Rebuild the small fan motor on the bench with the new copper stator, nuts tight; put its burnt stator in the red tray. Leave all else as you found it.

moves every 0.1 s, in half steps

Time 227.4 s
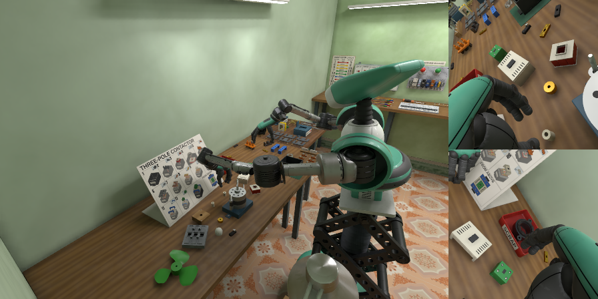C526 R555639562500600500401500512088t515495625i524598625m507598626r490540566l479539559e650625592 L499673509500600500436500423030t515476624i524431625m506431626r490460566l479461560e539611438

hold
hold
hold
L498500500
hold
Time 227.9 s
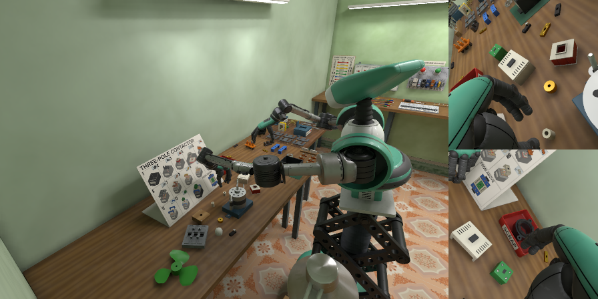C526 R555639562500600500401500512088t515495625i524598625m507598626r490540566l479539559e650625592 L498673509500600500436500423030t515476624i524431625m506431626r490460566l479461560e539610438

L498498500
hold
hold
L504524498t500499500m500502500
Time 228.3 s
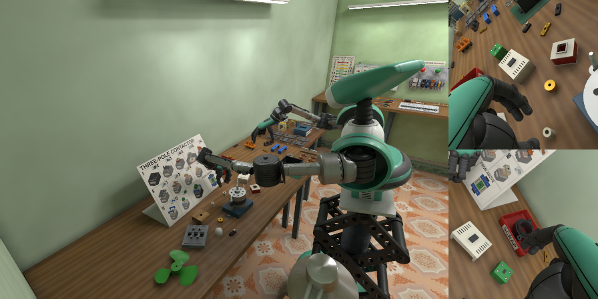C526 R555639562500600500401500512088t515495625i524598625m507598626r490540566l479539559e650625592 L498672509500600500436500423030t515476624i524431625m506431626r490460566l479461560e539610438

L508546496i499499501m500501500
L506556496t500493499i499502500m500504499l500500499
L502546500t500498500i500501500m500503500l501500500
L502540502502500500500t500498499i500502499m500502499
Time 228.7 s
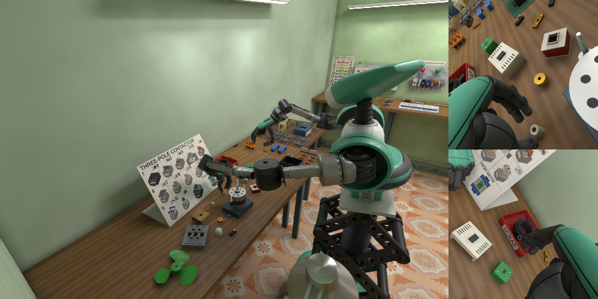C526 R555639562500600500401500512088t515495625i524598625m507598626r490540566l479539559e650625592 L499682509500600500436500423024t515472624i523432625m506434625r490460566l479461559e540615439

L502530500t500491498i500505499m500505498r500499498l500500499
L500518498t499500500i500499500m500501500r500500501l500500501
Lt500494499i500502500m500503499r500500499l500500499
Lt500504501i500499501m500497501r500500501l500500501
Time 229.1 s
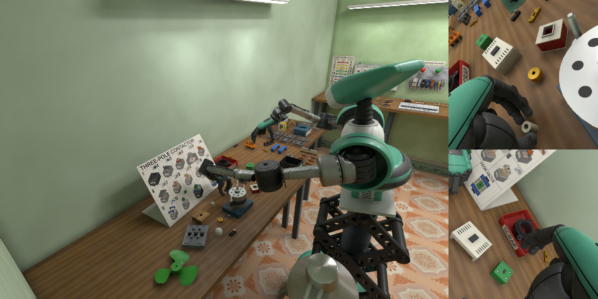C526 R555639562500600500401500512088t515495625i524598625m507598626r490540566l479539559e650625592 L499687509500600500436500423017t515468623i524434625m506437624r490460565l479461559e541618440

Lt500497500i500501500m500501500l500499500
Lt500504501m500498501l500500501
Li500501500
Lt500498501i500503501m500504501
hold
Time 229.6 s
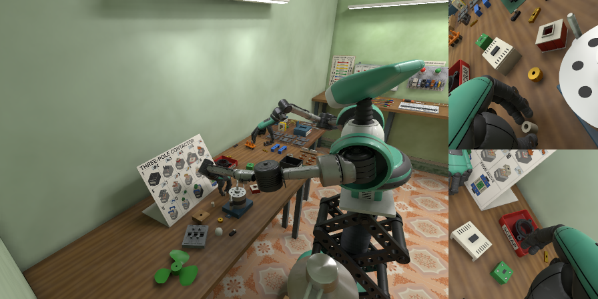C526 R555639562500600500401500512088t515495625i524598625m507598626r490540566l479539559e650625592 L499686509500600500436500423017t515469624i524436626m506438626r490460566l478461560e541618440

Li500505500m500505500
Lt500495500i500507500m500506500
Lt500495500m500506500
Lt500495500i500506500m500506500
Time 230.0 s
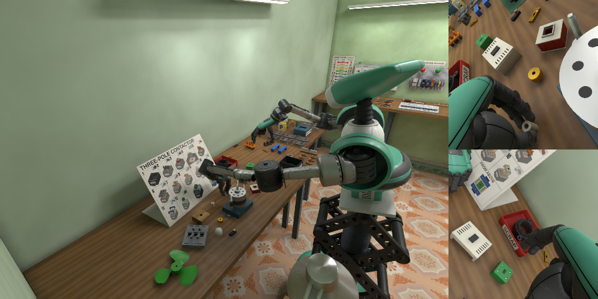C526 R555639562500600500401500512088t515495625i524598625m507598626r490540566l479539559e650625592 L499686509500600500436500423008t515466625i524442626m507443626r490460566l478461560e541618440

Lt500497499i500502499m500502499
Lt500492497i499504498m499503497r500500499l501500499
Lt501489496i499504498m499504497r500500497l501500497
hold
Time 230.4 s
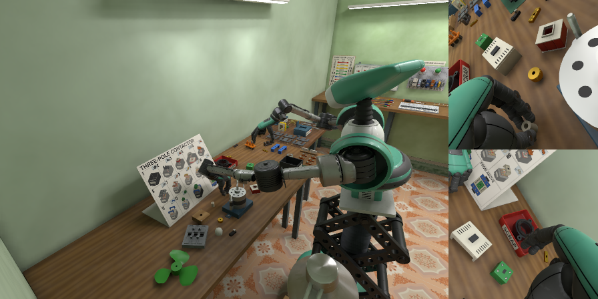C526 R555639562500600500401500512088t515495625i524598625m507598626r490540566l479539559e650625592 L499687509500600500436500423006t515464624i524443626m506444625r490460564l479461558e541618440

Lt500492498r500500497l501500497
Lt500494498i499504499r500500497l501500497
hold
Lt500493498r500499497l500499498
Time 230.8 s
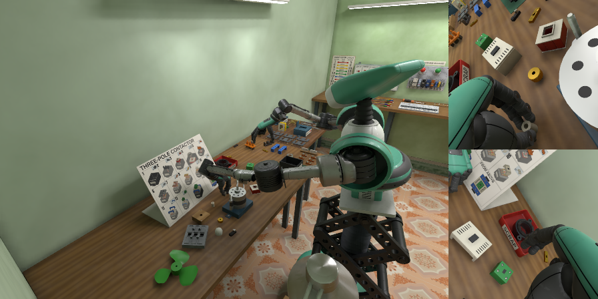C526 R555639562500600500401500512088t515495625i524598625m507598626r490540566l479539559e650625592 L499686509500600500436500423006t515465624i524443626m506444625r490460561l479461555e541618440

hold
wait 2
L502498500
hold
hold
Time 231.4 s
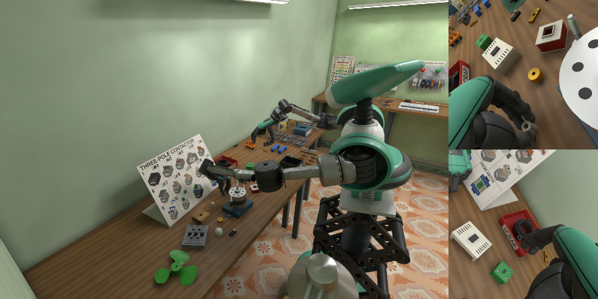C526 R555639562500600500401500512088t515495625i524598625m507598626r490540566l479539559e650625592 L499686509500600500436500423006t515465625i524443626m506444625r490459559l479460554e541618440

hold
L500470500e492478488
L502438500
L506408496500506502500t501492498m500503499r500499499l500499499
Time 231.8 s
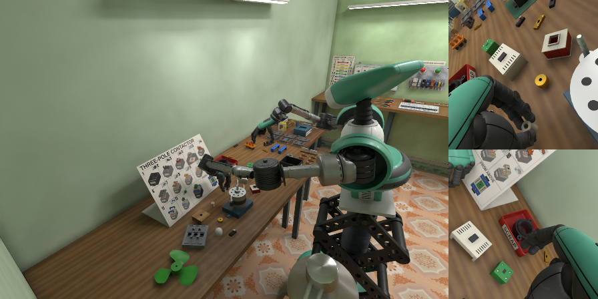C526 R555639562500600500401500512088t515495625i524598625m507598626r490540566l479539559e650625592 L499678509500600500436500423006t515465625i524443626m506444625r490459559l479460554e540614437

L514396492500518500500
L527392481500538500500
L541404473498560500500t500491497i499505498m500504498e498454500
L555432464498578500500m500505498r499499499l500500499e498462508
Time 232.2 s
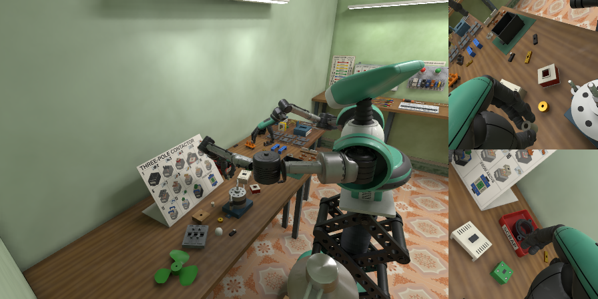C526 R555638562500600500401500512088t515495625i524598625m507598626r490540566l479539559e650625592 L505658504499600501415499447006t515464624i524443626m506444626r490458558l479459553e538605434

L563462462498590500500t501490497r499499498e500478510
L565484458498594498500l500499499e500490506
L563496460498594498500l500499499e500492504
L553504464498582498500
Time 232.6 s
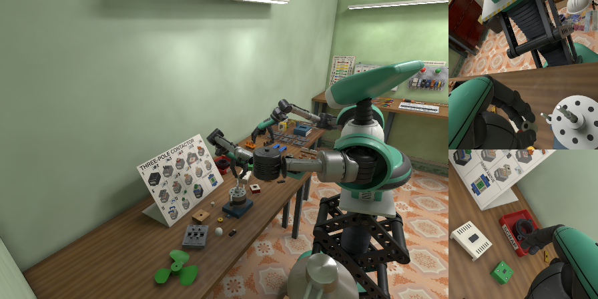C526 R555639562500600500401500512088t515495625i524598625m507598626r490540566l479539559e650625592 L518654496499600501400499510006t515464624i524443625m506444626r490457557l478458552e538601434

L543508472498564498500
L525508483498536498500
Lt501492498
Lt500493498i499504499m500503499
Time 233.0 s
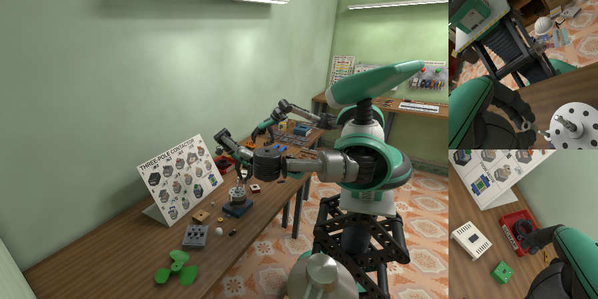C526 R555639562500600500401500512088t515495625i524598625m507598626r490540566l479539559e650625592 L522655494500600500405500531006t515465625i524443625m506444626r490457557l478458551e538601433

Lr500500501l501501501
hold
L498506500500500496500
L496514500500500494500
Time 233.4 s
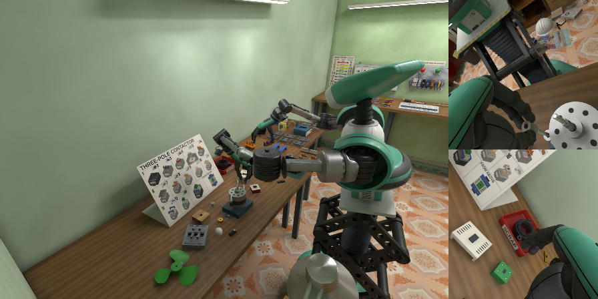C526 R555638562499600500401500512088t515495625i524598625m507598626r490540566l479539559e650625592 L522656494502600500405502531006t515465625i524443626m506443626r490458558l479459552e538601434

L498518500
L498516500
L500514500
L500514500
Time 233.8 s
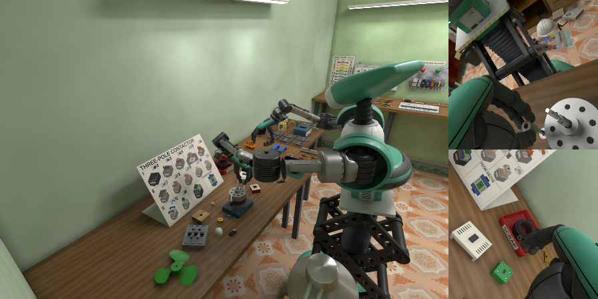C526 R555639562500600500401500512088t515495625i524598625m507598626r490540566l479539559e650625592 L522660494503600500405503531006t515465625i524443626m506443626r490458558l479459552e538603435

hold
L500504500
hold
hold
L502512500
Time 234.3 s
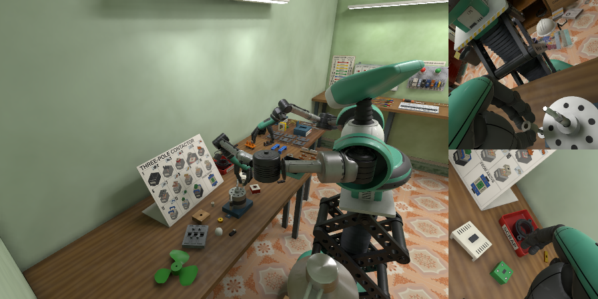C526 R555639562500600500401500512088t515495625i524598625m507598626r490540566l479539559e650625592 L522661494503600500405503531006t515465625i524443626m506443626r490458558l479459552e538604435

L502524500
L502532500
L500530500e500506506
L500518500
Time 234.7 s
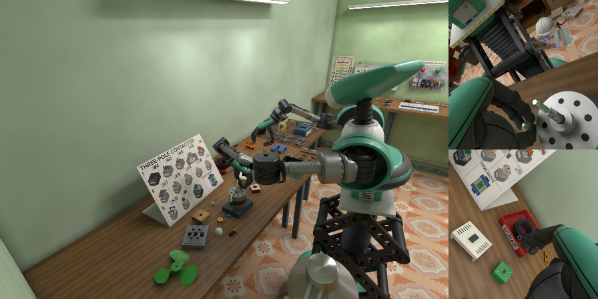C526 R555639562500600500401500512088t515495625i524598625m507598626r490540566l479539559e650625592 L522667494503600500405503531006t515465625i524443626m506443626r490458558l479459552e538606436

L500504502
hold
Lt501491497i499505498m500504498
Lt501493498i499504498
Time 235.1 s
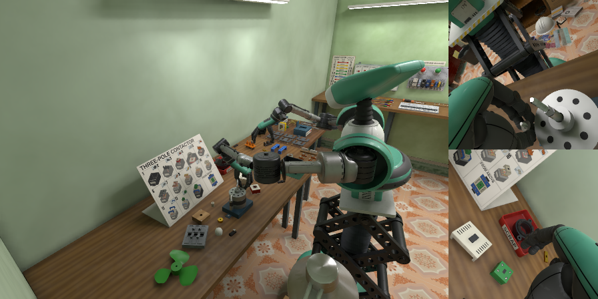C526 R555638562499600500401500512088t515495625i524598625m507598626r490540566l479539559e650625592 L522667494503600500405503531006t515464624i524443626m506444626r490458558l479459552e538606436

Lt500498500i500501500m500501500
Lt500501500i500499500m500499500
Lt500501500i500499500m500498500
Lt500502500i500498500m500498500
Lt500502500i500497500m500497500
Lt500505500i500493500m500493500r500501501l500500501
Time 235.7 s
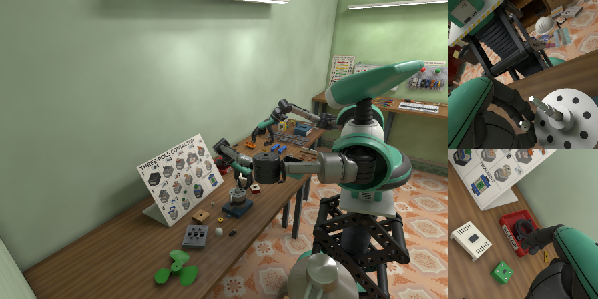C526 R555639562500600500401500512088t515495625i524598625m507598626r490540566l479539559e650625592 L522667494503600500405503531011t515467625i524441626m506441626r490458558l479459552e538606436

Lr500500502l500500503
Lt500503500i500497500m500496500r501503504l500501503
Lr501503504l500500503
Lr500502504l500500502
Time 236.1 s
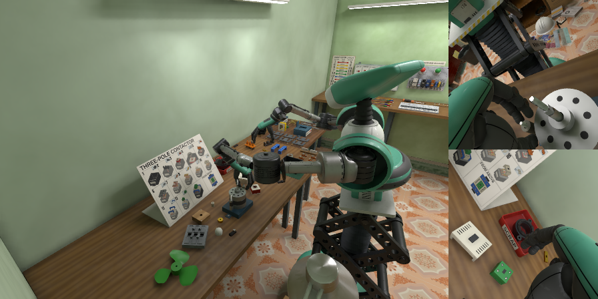C526 R555639562499600500401500512088t515495625i524598625m507598626r490540566l479539559e650625592 L522667494503600500405503531021t515471625i524435626m506435626r491460562l478460555e538606436

Ll500500502
L500492500r500499503l501501503
L500468498l501502503
L498444498500494500500
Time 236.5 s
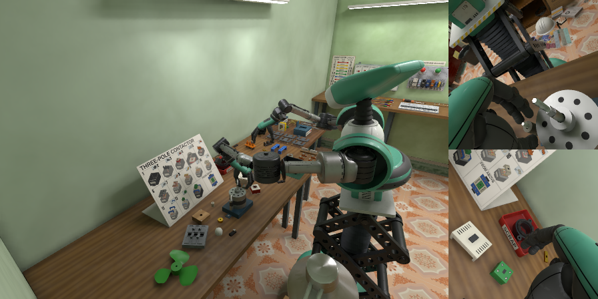C526 R555639562500600500401500512088t515495625i524598625m507598626r490540566l479539559e650625592 L522666494503600500405503531021t515471625i524436626m506435626r490460565l479460558e538605435

L480438497500468500500
L462448493498438500500
L448472490498418500500e497490460
L442490490500408500500e496494450
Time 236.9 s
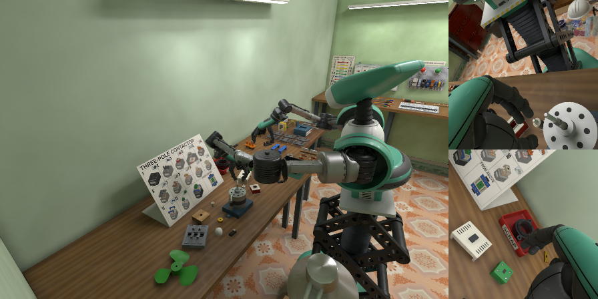C526 R555639562499600500401500512088t515495625i524598625m507598626r490540566l479539559e650625592 L515655493502600500400502494021t515471625i524436626m506435626r491460566l479461560e538602430

L440498490500406500500e500500442
L442500492500404500500e500502438
L442502492498404502500e504500432
L442504492498404502500e508498432
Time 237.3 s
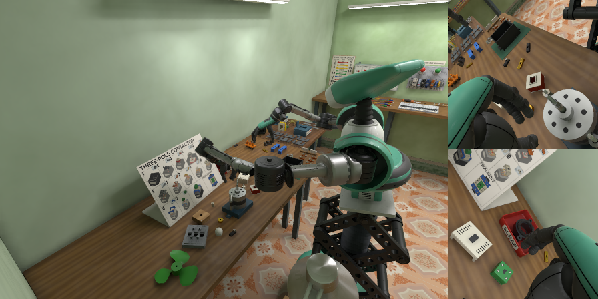C526 R555639562500600500401500512088t515495625i524598625m507598626r490540566l479539559e650625592 L503655491502600500426501432021t515471625i524436626m506435626r491460566l479461560e538602418

L442510492500406502500e510498436
L442520492500406502500e512498442
L442550490500406502500e512508448
L446572492500412502500e511512462
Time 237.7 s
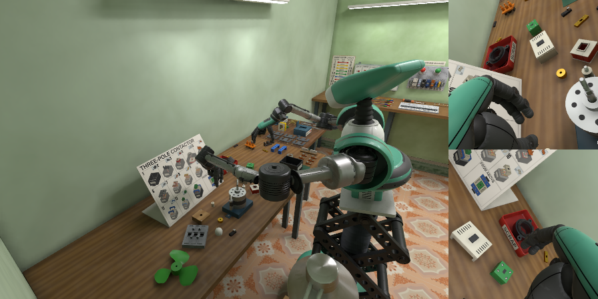C526 R555639562499600500401500512088t515495625i524598625m507598626r490540566l479539559e650625592 L492658489501600499477500403021t515471625i524436626m506435626r491460566l479461560e540602406

L460576495502436502500e505516480
L476562499502462502500e504514492
L492540500500484502500
hold
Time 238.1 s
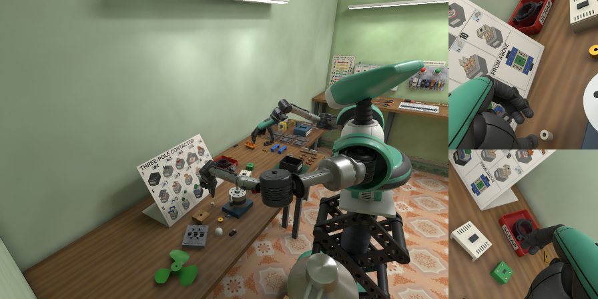C526 R555639562500600500401500512088t515495625i524598625m507598626r490540566l479539559e650625592 L485672488501600500518500402021t515471625i524436626m506435626r491460566l479461560e541605404

hold
hold
L500524498500500502500i500499500
L498548498
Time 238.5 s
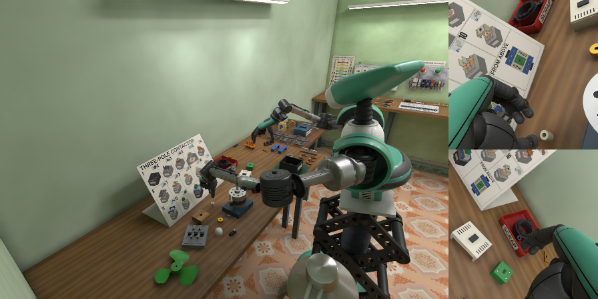C526 R555638562499600500401499512088t515495625i524598625m507598626r490540566l479539559e650625592 L485674488500600500518500402021t515471625i524436626m506435626r491460566l479461560e541605404

L498556498
L498548500
L500538500
L502530500
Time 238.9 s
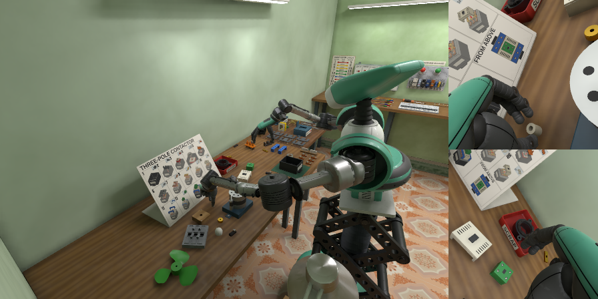C526 R555639562500600500401500512088t515495625i524598625m507598626r490540566l479539559e650625592 L484684488500600500518500402021t515471625i524435626m506435626r491460566l479461560e541611406

L502516500
hold
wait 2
Lt500494500i500506500m500506500
hold
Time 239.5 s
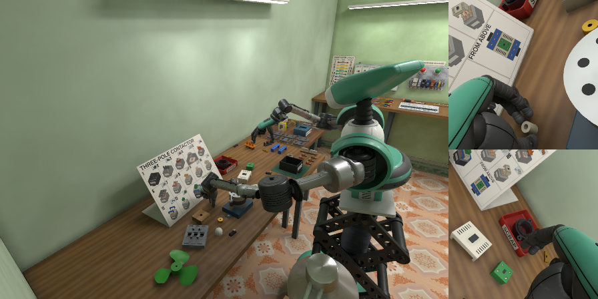C526 R555639562500600500401500512088t515495625i524598625m507598626r490540566l479539559e650625592 L485687488500600500518500402019t515470625i524436626m506436626r491460566l479461560e541612406

Lt500494500i500506500m500506500
L500500500t500494500i500506500m500506500
Lt500494500i500506500m500506500
Lt500499499i499507499m500501499
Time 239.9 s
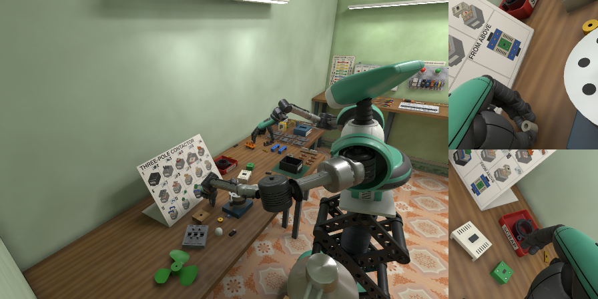C526 R555639562500600500401500512088t515495625i524598625m507598626r490540566l479539559e650625592 L485686488500600500518500402007t515465626i525443626m507443627r491460566l479461560e541612406

Lt500494498i499503499m500503498
Lt501489496i499503498m499505497r499500498l500500498
Lt501490497i499501499m500504498r500500497l501500497
Li499502499
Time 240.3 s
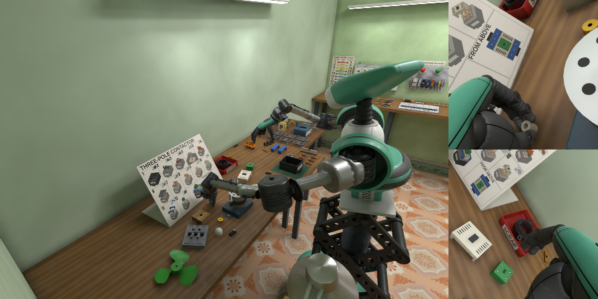C526 R555639562500600500401500512088t515495625i524598625m507598626r490540566l479539559e650625592 L485687488500600500518500402006t515464625i524443626m506443626r490460564l479461558e541612407

Lt501493498i499503499r500500497l501500497
Lr500500497
hold
L500480500r500499498l500499498
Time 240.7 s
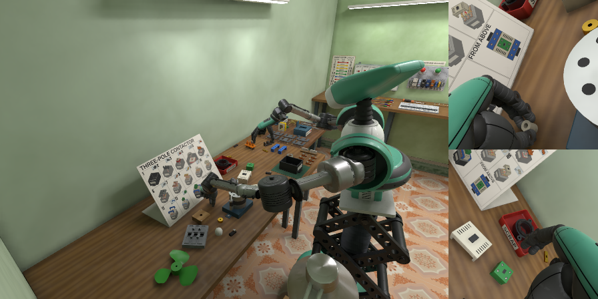C526 R555639562500600500401500512088t515495625i524598625m507598626r490540566l479539559e650625592 L485687488500600500518500402006t515464625i524443626m507443626r491460561l479461555e541612407

L500448500e500470490
L506412496500492500500e503450474
L516390489498480500500r499499499l500499499e510438456
L529392479498462500500e522434437
